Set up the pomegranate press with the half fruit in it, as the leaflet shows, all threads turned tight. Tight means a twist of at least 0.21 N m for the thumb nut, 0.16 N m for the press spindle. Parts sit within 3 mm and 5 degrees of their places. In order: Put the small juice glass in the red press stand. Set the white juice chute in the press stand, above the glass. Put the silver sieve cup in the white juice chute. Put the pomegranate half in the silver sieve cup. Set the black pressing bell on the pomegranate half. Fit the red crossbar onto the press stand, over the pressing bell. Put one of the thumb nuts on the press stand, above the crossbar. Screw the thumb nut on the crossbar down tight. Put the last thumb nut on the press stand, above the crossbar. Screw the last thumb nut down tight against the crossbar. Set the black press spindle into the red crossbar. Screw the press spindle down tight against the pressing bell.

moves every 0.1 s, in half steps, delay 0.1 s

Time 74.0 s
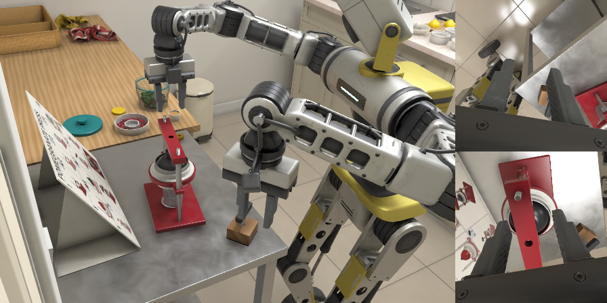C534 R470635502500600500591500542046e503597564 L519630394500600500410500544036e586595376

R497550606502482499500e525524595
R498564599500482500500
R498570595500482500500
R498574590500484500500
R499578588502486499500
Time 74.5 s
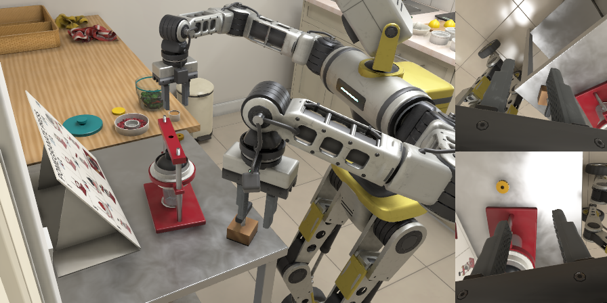C534 R470652529499600500582501557046e511606588 L519630394500600500410500544036e586595376

R498582586502486499500
R497584584500486500500
R496586582500486500500
R497586580500486500500
R497584575500488500500
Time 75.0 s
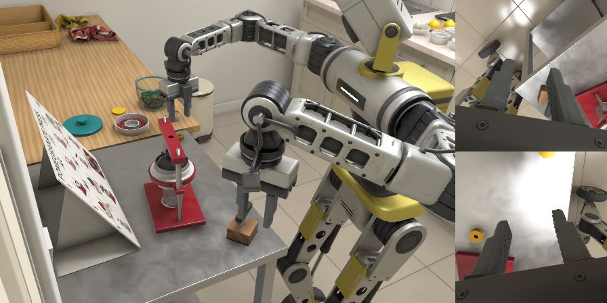C534 R470675552500600500574500567046e522615602 L519630394500600500410500544036e586595376

R497580571500490500500
R498562550500492500500
R499540530500494500500
R499520512
hold
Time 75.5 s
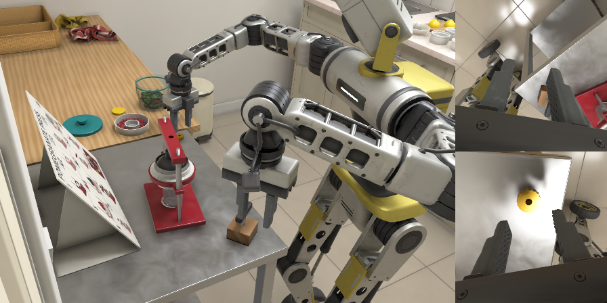C534 R469690564500600500569500572046e526618605 L519630394500600500410500544036e586595376

R500500500
hold
R498502501
R492520506
R487538509
R490544507e488504490
R496540502
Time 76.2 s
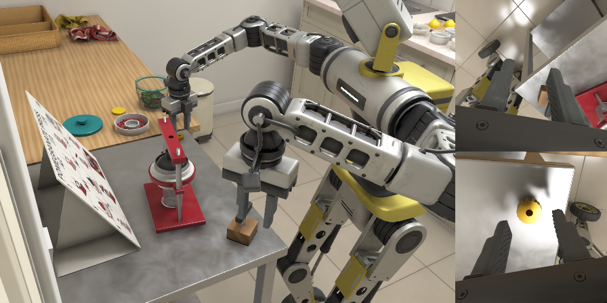C534 R468695565500600500569500572046e524620604 L519630394500600500410500544036e586595376

R500524500
hold
hold
hold
R500500500500500500477
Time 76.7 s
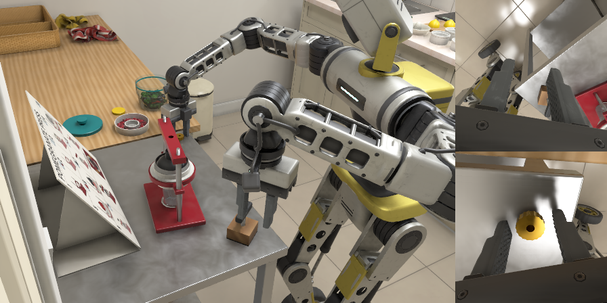C534 R468700565500600500569500572046e524620603 L519630394500600500410500544036e586595376

hold
hold
hold
R499488494500498500500
R498470487500492500494
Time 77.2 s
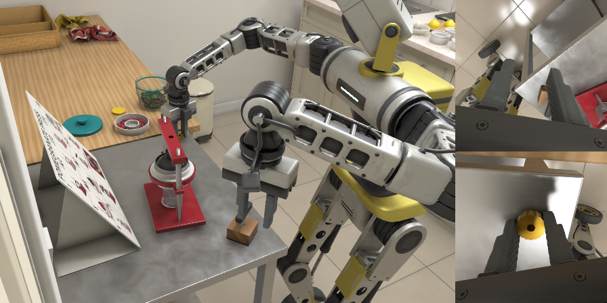C534 R468699565500600500569500573027e524620603 L519630394500600500410500544036e586595376

R496446470500482500500
R497422450500470500500
R497408436500464500500
R497404430500460500500
R496406428500456500500
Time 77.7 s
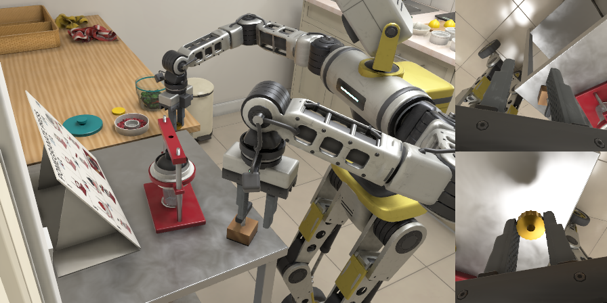C534 R467678551500600500546500589027e520616600 L519630394500600500410500544036e586595376

R494408425500456500500
R493410423500454500500e462464450
R491414419500452500500
R492416417500452500500
R492420412500450500500
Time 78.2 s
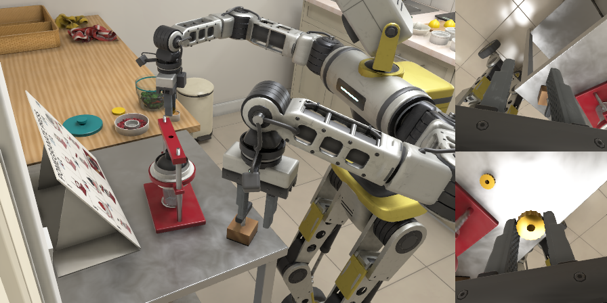C534 R464654530500600500503500600027e509607586 L519630394500600500410500544036e586595376

R492424408500446500500
R493430405500444500500
R497436403500442500500
R500446402500438500500
R502472419500448500500
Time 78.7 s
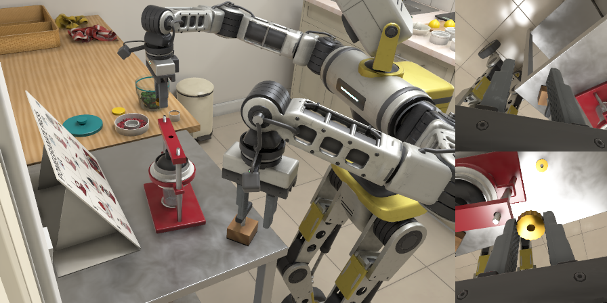C534 R463635504500600500450500587027e502598561 L519630394500600500410500544036e586595376

R502504450498468501500
R500518478498486501500
hold
hold
R500500500500500500500
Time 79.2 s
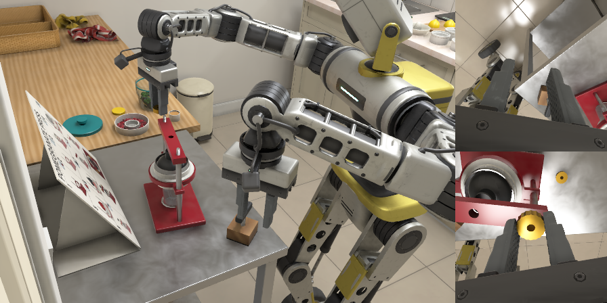C534 R463636497500600500438500578027e501599556 L519630394500600500410500544036e586595376

hold
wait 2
R505502506
R513506512
R513508512
R509506509
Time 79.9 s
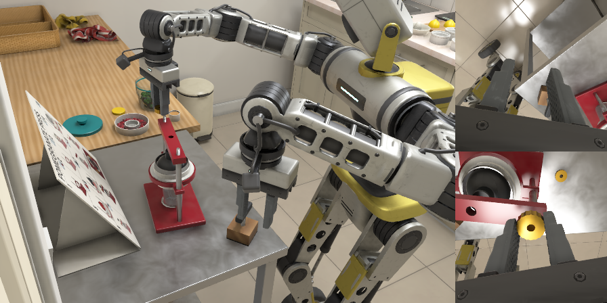C534 R465637498500600500438500578027e501599559 L519630394500600500410500544036e586595376

R507506505
R504506504
R502506504
R501506502
R500510500
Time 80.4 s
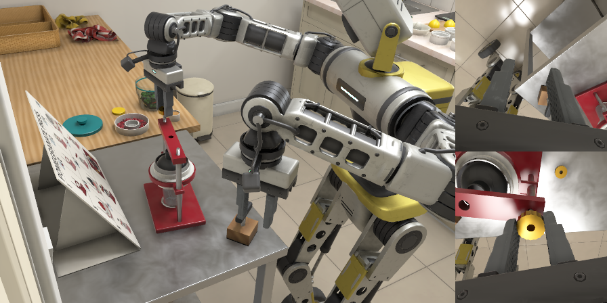C534 R466639499500600500438500578027e501600561 L519630394500600500410500544036e586595376

R500512500
R500516500
R500516500
hold
hold
